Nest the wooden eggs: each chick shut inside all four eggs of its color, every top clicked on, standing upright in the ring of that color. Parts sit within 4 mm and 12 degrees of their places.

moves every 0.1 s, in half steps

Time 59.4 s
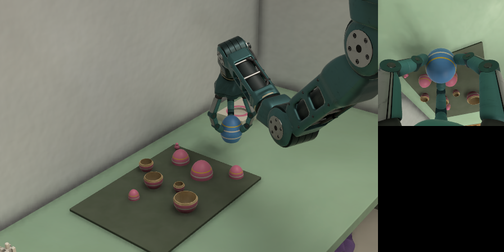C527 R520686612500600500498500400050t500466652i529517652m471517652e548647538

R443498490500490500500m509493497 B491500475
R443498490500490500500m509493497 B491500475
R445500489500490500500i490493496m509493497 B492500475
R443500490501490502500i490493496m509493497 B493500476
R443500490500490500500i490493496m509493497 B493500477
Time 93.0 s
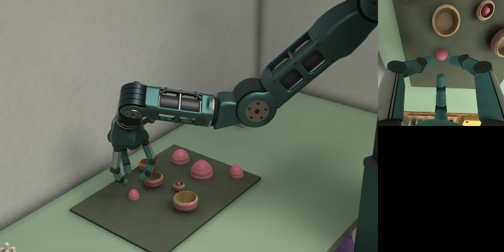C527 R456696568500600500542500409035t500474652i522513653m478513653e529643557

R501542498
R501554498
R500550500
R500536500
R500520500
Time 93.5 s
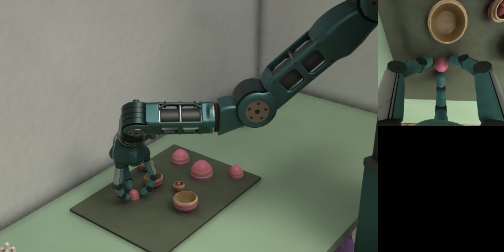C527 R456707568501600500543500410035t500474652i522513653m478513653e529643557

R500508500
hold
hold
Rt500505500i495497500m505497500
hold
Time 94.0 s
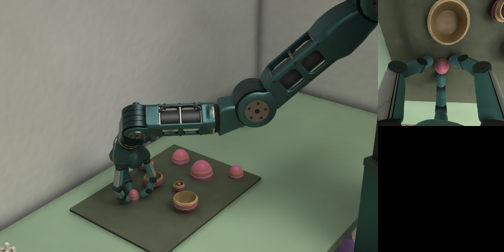C527 R456708568500600500543500410030t500477652i520512653m479512653e529643557

R502500499t500505500i495497500m505497500
Rt500505500i495497499m505497499
Rt500505500i495497499m505497499
Rt500502499i496498498m504498498
Rt500505497i492496496m507496496
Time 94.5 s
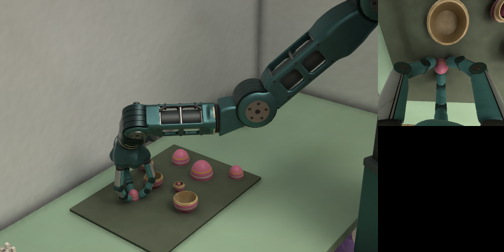C527 R456708567500600500543500410023t500480653i517510653m483510653e529643557

Rt500508496i488493494m512493494
R500494500t500509496
R500482500
R502464501
R505444503
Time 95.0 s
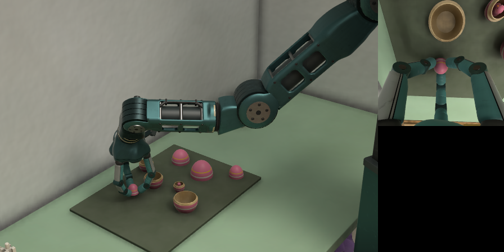C527 R456703568500600500543500410021t500481652i516509652m484509652e530644557

R525438507
R554448513
R578466519
R590484523
R588498524
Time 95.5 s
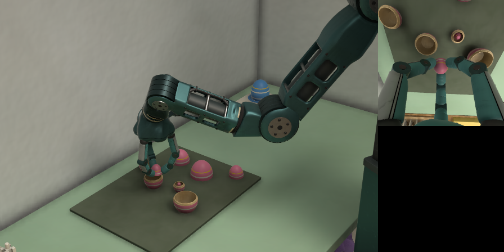C527 R474693572500600500543500410021t500481652i516509652m484509652e542655559

R575506522
R555510515
R534512509
R518512503
hold
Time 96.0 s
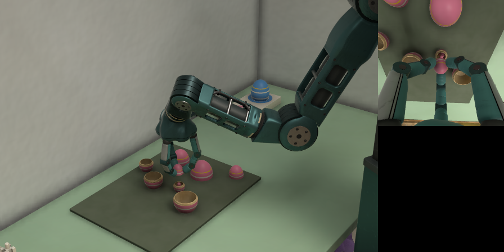C527 R485695575500600500543500409021t500481652i516509652m484509652e554661560

hold
hold
R500512500
R502526499
R502534499
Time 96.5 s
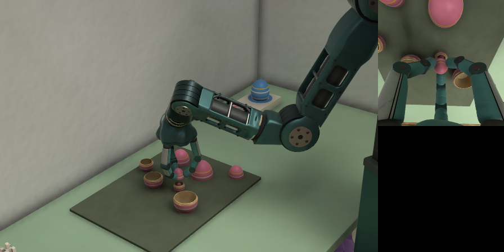C527 R485699575500600500543500409021t500481652i516509652m484509652e554662560

R500532500
R500524500501500502500
R500516500
R500516500
R500518500
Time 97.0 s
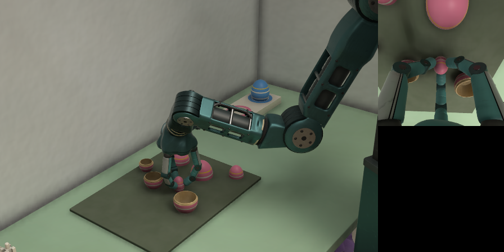C527 R484704575500600500543500409021t500481652i516509652m484509652e556663560

R500512500
hold
hold
R501514502t500513494i483490491m516490491
R502516501t500518491i477486486m522487486
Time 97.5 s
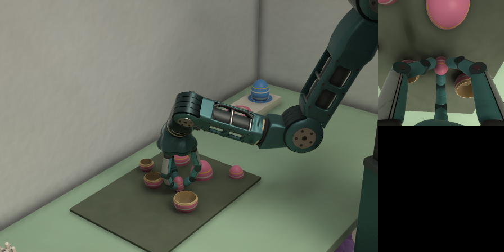C527 R484705575499600500543501410021t500481652i516509652m484509652e556662560

R502520499i476486485m523486486
R502524499t500518491
Ri477486485
hold
hold
R502512501t500515493i480488489m520489489
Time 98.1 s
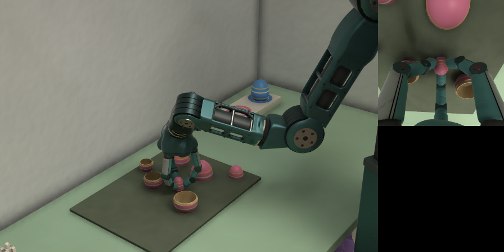C527 R484705575498600500543501409020t500482652i516509652m484509652e557663560

R502506501t500512494i482490490m517490490
R500504500t500511495i484491492m516491492
R500500500t500507497i489494495m511494495
R502492499
R502482499
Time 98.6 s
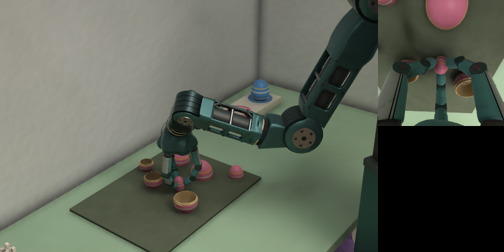C527 R485704575500600500542500409021t500481652i516509652m484509652e556663560

R499460502
R495442506
R481438522
R466444539
R452464556
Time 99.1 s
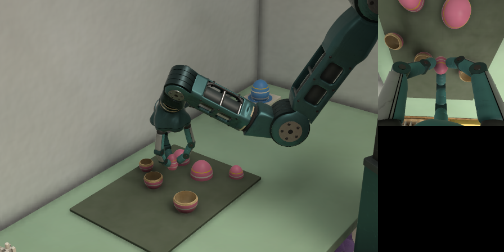C527 R481691579499600500542500409021t500481652i516509652m484509652e549659562

R444486564
R441498569
R443500567
R450502558
R460506547
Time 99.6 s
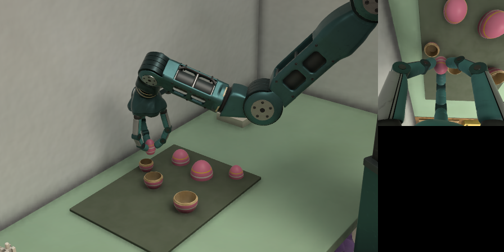C527 R466689596500600500542500409021t500481652i516509652m484509652e536649570

R474510531
R484512517
hold
hold
hold
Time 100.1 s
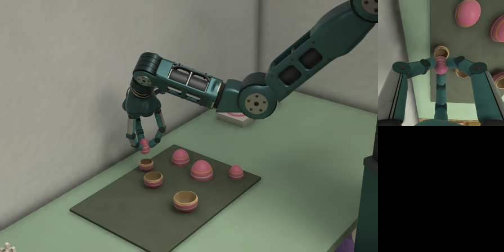C527 R462691601500600500542500409021t500481652i516509652m484509652e533646573

hold
hold
R501520502
R501540502
R502548499
